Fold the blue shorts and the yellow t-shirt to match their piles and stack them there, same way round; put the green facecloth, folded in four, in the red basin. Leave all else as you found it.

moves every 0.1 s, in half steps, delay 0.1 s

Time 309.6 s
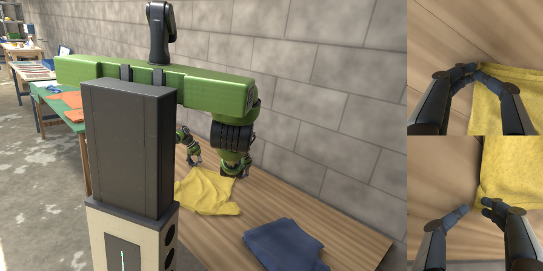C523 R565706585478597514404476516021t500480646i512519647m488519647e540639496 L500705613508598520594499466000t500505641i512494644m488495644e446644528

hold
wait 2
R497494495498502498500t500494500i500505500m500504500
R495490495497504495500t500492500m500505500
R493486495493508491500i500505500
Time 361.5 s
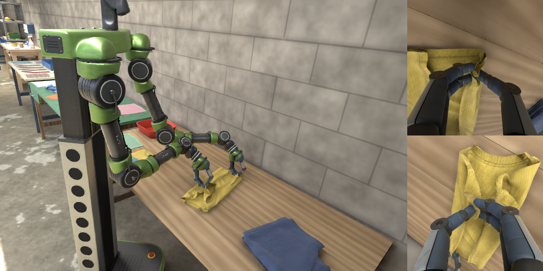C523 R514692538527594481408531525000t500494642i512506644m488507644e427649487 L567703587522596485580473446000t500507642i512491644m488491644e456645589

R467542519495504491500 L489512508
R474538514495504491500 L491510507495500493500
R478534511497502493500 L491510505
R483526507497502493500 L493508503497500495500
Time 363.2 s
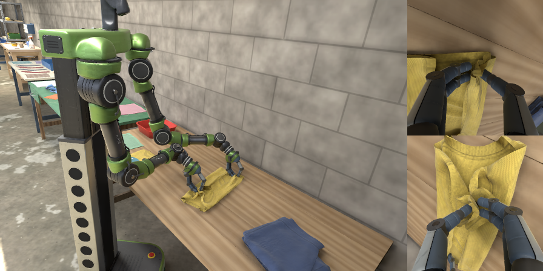C523 R507702543534591477412539526015t500483645i512515646m488516646e425649489 L564706589528594481578466447018t500518645i512483646m488483646e451647590

R489494508t500496500i500504500m500504500 L487492506t500504500i500496500m500495500
R486490510502500502500t500494500i500507500m500507500 L484488510t500506500i500493500m500493500
R482482513505500505500t500497500i500504500m500504500 L482482511502502502500t500503500i500496500m500496500
R479474515507500509500t500494500i500506500m500506500 L479476515503502505500t500504500i500495500m500496500
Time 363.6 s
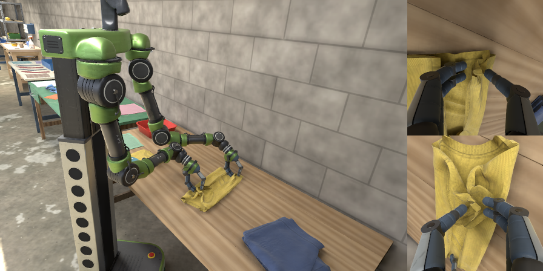C523 R505701544533591477412539526030t500476645i512523647m488523646e425649489 L562705591528594481578466447033t500526645i512476647m488475646e449647590

R477466515508500511500 L477470515507504507500
R482460511508500511500 L480466511509506507500
R487456508510500512500 L483464505509506507500
R496456501508502511500 L488462498509508505500
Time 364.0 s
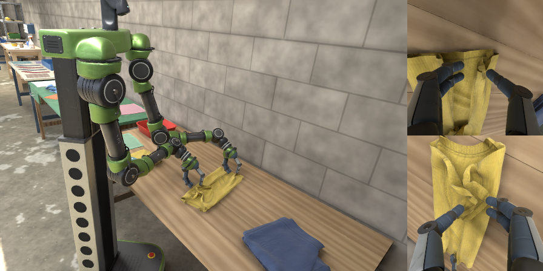C523 R502696547528594481410533528039t500471645i512528647m488528646e424649489 L559700593525595483577470444039t500529645i512472647m488473646e448648590

R505456497508502511500 L491462495509510505500
R513454492507504509500 L496460489511514506500
R520452489507506507500 L500458486514518504500
R527450484507506507500 L503456482514522504500
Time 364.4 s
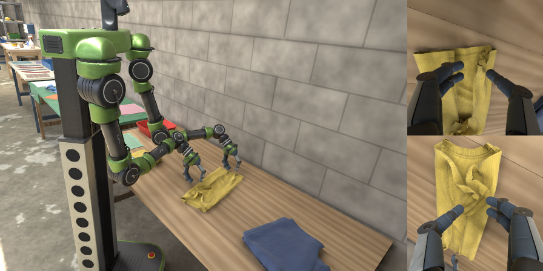C523 R503690547523596485408526530040t500471645i512528647m488528646e425649489 L558695592521597487575476439040t500529645i512472647m488472646e449648590

R533448481507508507500 L507454479514524504500
R534452479507508505500 L507456479512524504500
R531460481505508505500 L507464479510520504500
R521474485 L504474484506514501500
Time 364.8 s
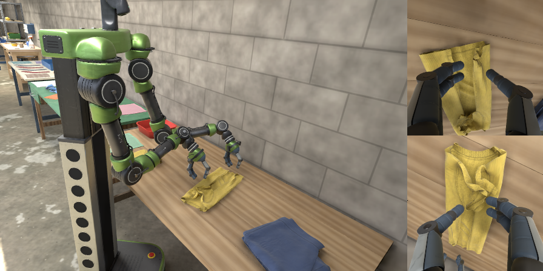C523 R508682544519597488409522535040t500471645i512528647m488528646e428648491 L559689590517598491567482428040t500529645i512472647m488472646e452646590

L502484490504508501500
hold
hold
hold
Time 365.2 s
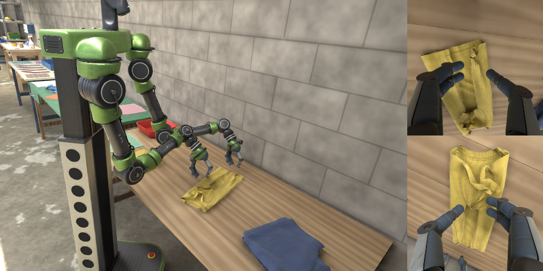C523 R510680543517598488409520537040t500471645i512528647m488528646e430648492 L560686588517598493564484425040t500529645i512472647m488472646e455646590

hold
R497508493504504503500t500499500i500501500m500501500
R496520489507510505500
R492536485511518510500
R491550482514522512500
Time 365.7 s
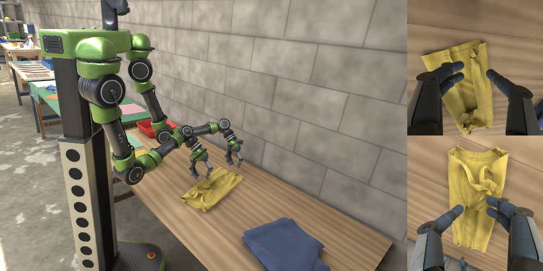C523 R510682542515598490410518540041t500470645i512528647m488528646e430648491 L560686588517598493564484425040t500529645i512472647m488472646e455646590

R493562483514522514500
R493568483514522514500
R496574487512518514500
R495574491510514514500
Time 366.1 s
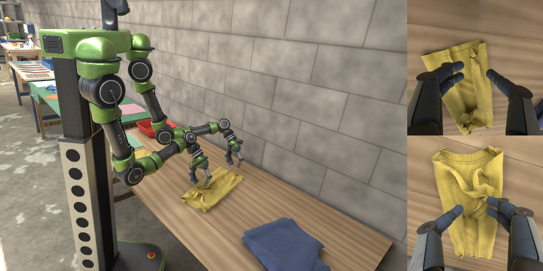C523 R509691540507600495414509551041t500470645i512529647m488529646e430648490 L560686588517598493564484425040t500529645i512472647m488472646e455646590

R497568493508510511500
R499554496507508507500
R498536498
hold
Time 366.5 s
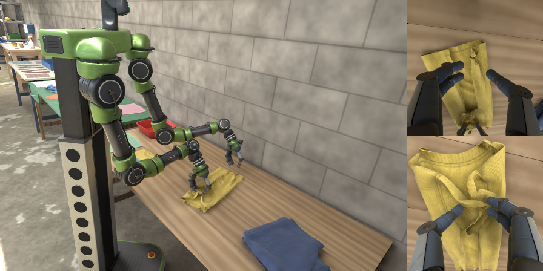C523 R509702539501600499417501556041t500470645i512529647m488529646e431648490 L560686588517598493564484425040t500529645i512472647m488472646e455646590

hold
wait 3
R498500498
R498502498
R498504498
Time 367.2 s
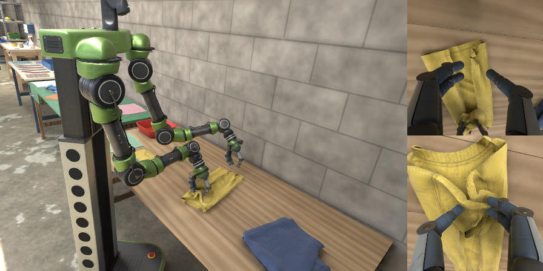C523 R509703539501600500417501556041t500470645i512529647m488529646e431648490 L560686588517598493564484425040t500529645i512472647m488472646e455646590

R498506498
R498506500
R498506500
R498506500
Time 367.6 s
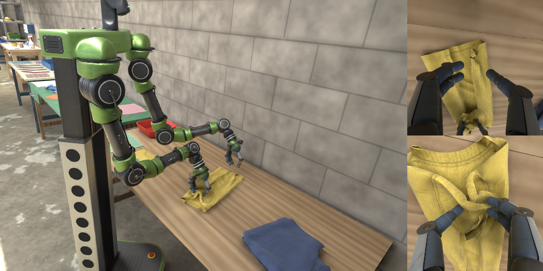C523 R509704539501600500417501556041t500470645i512529647m488529646e431648489 L560686588517598493564484425040t500529645i512472647m488472646e455646590

R498506498
R498508498
hold
R498506498
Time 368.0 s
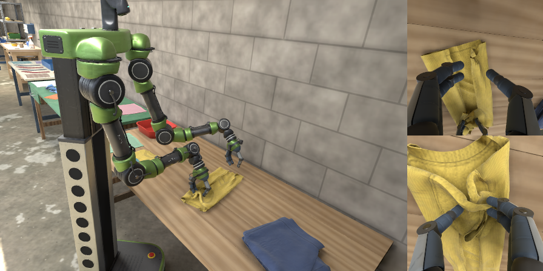C523 R509705539501600500417501556041t500470645i512529647m488529646e431648489 L560686588517598493564484425040t500529645i512472647m488472646e455646590

hold
hold
R498500500
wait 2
R496484499500500502500t500498500i500503500m500503501
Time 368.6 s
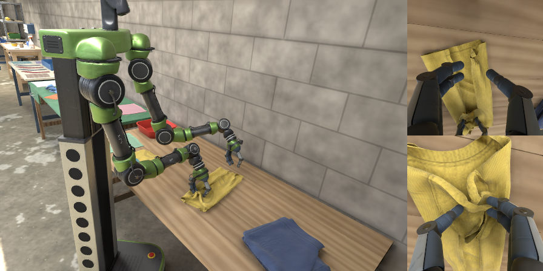C523 R509706539501600500417501556041t500470645i512529647m488529646e431648490 L560686588517598493564484425040t500529645i512472647m488472646e455646590

R496466499m500504501
R498446500500498502500
R502432500500496500500m500501500
R510424504497492495500
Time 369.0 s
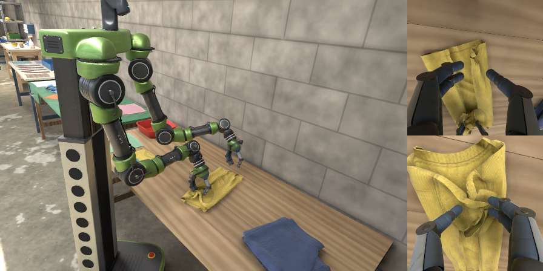C523 R509702539500600500417500556046t500468645i512531647m488531647e431648490 L560686588517598493564484425040t500529645i512472647m488472646e455646590

R517422505495488493500
R523430508493484491500
R525442506493484491500
R519462505495488493500
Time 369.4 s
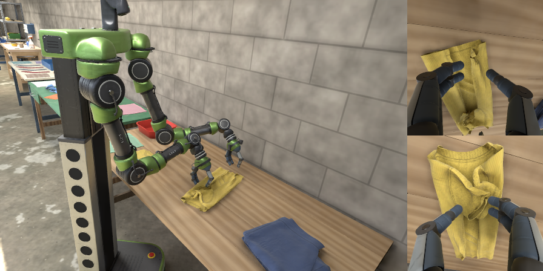C523 R511690540503600498414504551046t500468645i512531647m488531647e433648491 L560686588517598493564484425040t500529645i512472647m488472646e455646590

R512478502
hold
hold
hold
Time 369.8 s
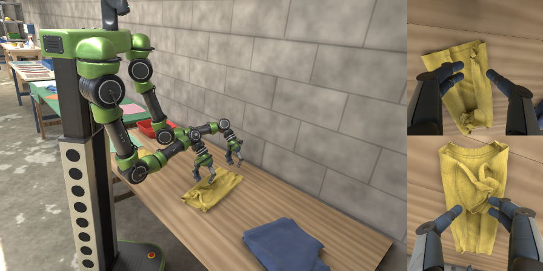C523 R514686541506600496412507547046t500468645i512531647m488531647e434647492 L560686588517598493564484425040t500529645i512472647m488472646e455646590

R505498493500502500500i500499500m500499500 L497498491502504500500t500501500i500499500m500499500
R514496486500504500500t500504499i500496499m500496499 L499496484502510500500
R528494474502508500500t500502500i500498500m500498500 L498494471504520499500
R540492464502510500500t500505499i500496499m500495499 L498492461506528499500m500499500
R554492452502514500500t500500501i500500501m500499500 L496490451509536497500
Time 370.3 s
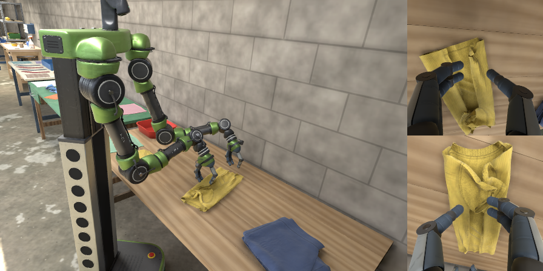C523 R516686539505600496413506549041t500470645i512529646m488529647e435647492 L560686586516598493559485421041t500530645i512471647m488472646e455646589

R565490443502516500500i500500501m500501500 L497488441510542498500
R572488438502518498500i500501500m500501500 L496488437512546498500
R575488437502520498500t500499500m500501500 L496488433512548500500
R577488437502520498500 L496488433512548500500
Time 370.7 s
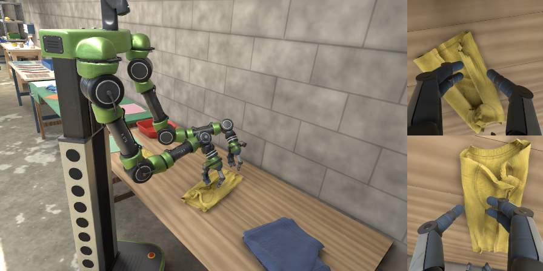C523 R526685531505600497417505556041t500470646i512529647m488529646e439646492 L559685578516599495541489409041t500530645i512471647m488471646e458645588

R577488437504520501500 L496488433510548500500
R575488437504520501500 L494488432510550500500
R575488437504520501500 L494488432510550500500
R575488437502520500500 L496486433510550500500
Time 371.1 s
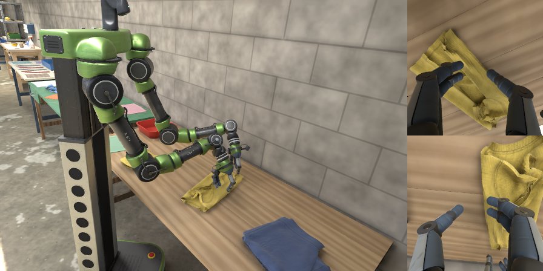C523 R538683522504600499424504565042t500470646i512529646m488529646e447643492 L559683568515599497516495401041t500530645i512471647m488471646e462643585

R577488435502520498500 L494488432512548502500
R577486435502520498500 L496488433512548502500
R575486437502520498500 L496488435512548502500
R568488442502518500500 L495490439510546502500
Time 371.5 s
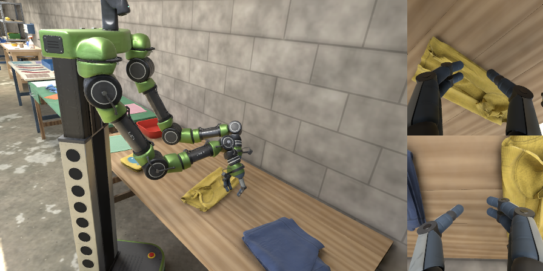C523 R551682512504600500431503573042t500470646i512529646m488529646e456640492 L559682557514599500490501400041t500530645i512471647m488471646e466641581

R561490449502516500500 L496490445508540501500
R547492459502512500500 L495492457506532501500
R535492469500510500500 L497492467504524501500
R521494481
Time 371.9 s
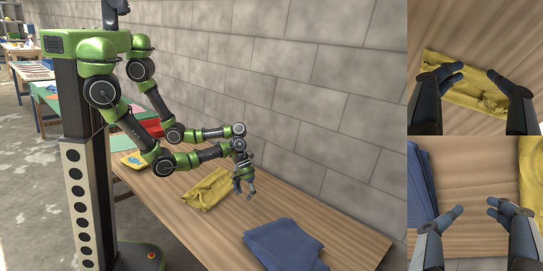C523 R560680504503600500438502578042t500470646i512529646m488529646e465635491 L559680549514599501470505405041t500530645i512471647m488471646e471638578

R510496489 L498496490
hold
hold
hold
hold
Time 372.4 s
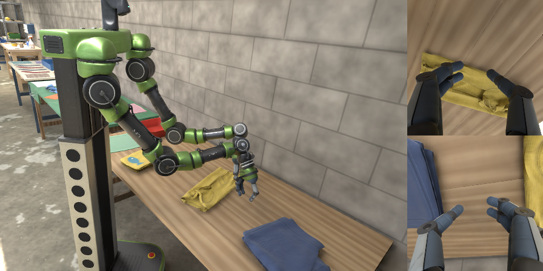C523 R562680503503600500439502579042t500470646i512529646m488529646e467633491 L558680548514599501465506406041t500530645i512471647m488471646e472638576

B501497505
B503491515
B506484527
L499498496 B508478537
B510473547
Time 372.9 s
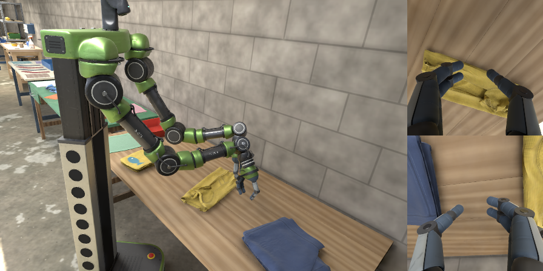C523 R564680506503600500436502577042t500470646i512529646m488529646e470633490 L558680551514599501469506405041t500530645i512471647m488471646e471638576

B513468556
B515464564
R498498500 B516461570
B517458576
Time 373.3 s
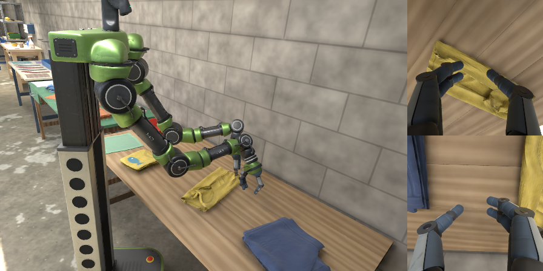C523 R570680518503600500425502566042t500470646i512529646m488529646e480633488 L558680562513599504484506401041t500530645i512471647m488471646e468638573

B519455580
B520454582
B520454583
B520454582
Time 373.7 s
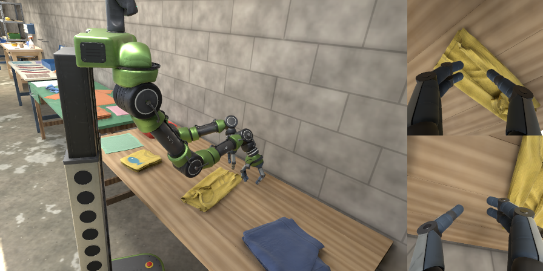C523 R575680539503600501412502547042t500470646i512529646m488529646e494633489 L553680578512599507507506400041t500530645i512471647m488471646e463638569

B519455580
B518458575
B516461570
B514465563
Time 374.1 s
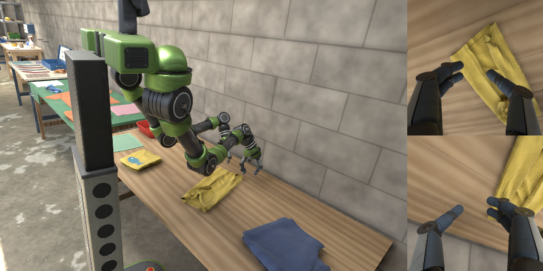C523 R576680560503600502403502526042t500470646i512529646m488529646e508633493 L546680593510599509530506405041t500530645i512471647m488471646e459638564

B512469555
B510474546
B508479536
B505486526
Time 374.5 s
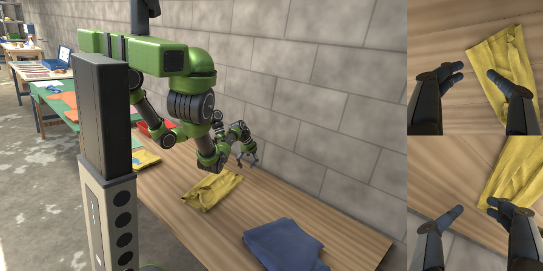C523 R573680575502600502400502509042t500470646i512529646m488529646e517633497 L538680603509599511545506411041t500530645i512471647m488471646e458638559

B503492515
hold
hold
hold
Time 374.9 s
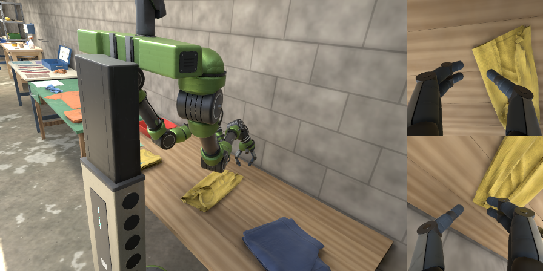C523 R572680579502600502400502504042t500470646i512529646m488529646e520633499 L535680605508599511550506413041t500530645i512471647m488471646e457638558

hold
hold
hold
R500502498 L500502498
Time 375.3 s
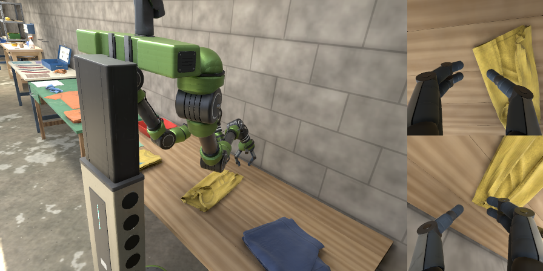C523 R571680580502600502400502504042t500470646i512529646m488529646e520633499 L535680606508599511550506413041t500530645i512471647m488471646e457638558

R498512498e502512502 L498512498e502512502
R498524498e502524502 L498524498e502526502
R498532498e502534502 L498532498e502534502
R498524498e502526502 L498526498e504526503
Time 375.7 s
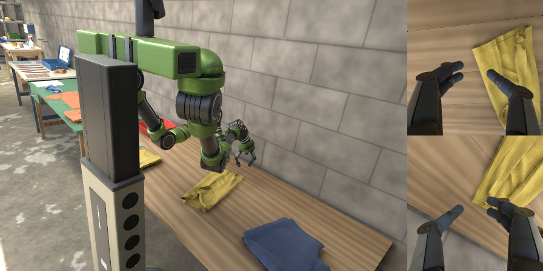C523 R572682579502600502400502504042t500470646i512529646m488529646e520635499 L535682605508599511550506413041t500530645i512471647m488471646e457639558

hold
R498504498
L498500498
hold
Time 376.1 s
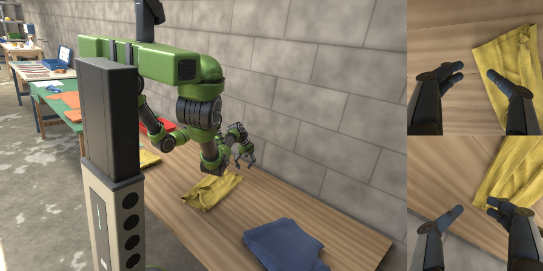C523 R572685580502600502400502504042t500470646i512529646m488529646e520638499 L535685606508599511550506413041t500530645i512471647m488471646e457643558

hold
hold
R500508502500498502500t500501500m500499500 L502508500498502502500
R499520504500496502500t500505499i500497500m500496500 L504520503495506503500
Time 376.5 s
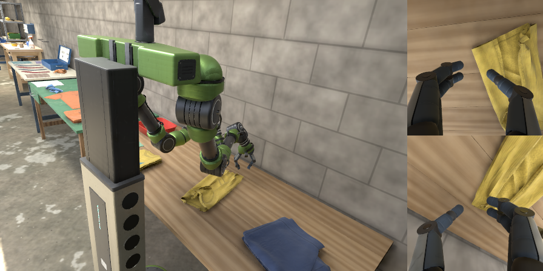C523 R571685579502600502400502504042t500470646i512529646m488529646e520638499 L535685606508599511550506413041t500530645i512471647m488471646e457643558

R499538508499492504500t500502500i500498500m500498500 L505536507491510505500
R496552512499490506500t500506498i500496499m500496499 L508550511489514504500
R496560516497488508500t500499500i500499500m500501500 L510558514487516506500
R496564516497486508500 L510562514487518506500
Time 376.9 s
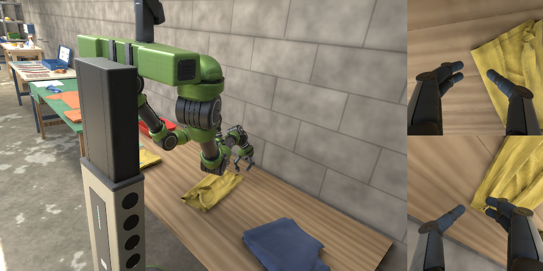C523 R571691581500600502400500500034t500474645i512526646m488526646e520637500 L536691607506600506545503411041t500530645i512471647m488471646e459641560

R495564517499486508500i500501501 L510562514485518506500
R496562516499486508500 L510562514485518504500
R496554514499488508500 L508554511487514504500
R496544510 L505542507490512502500
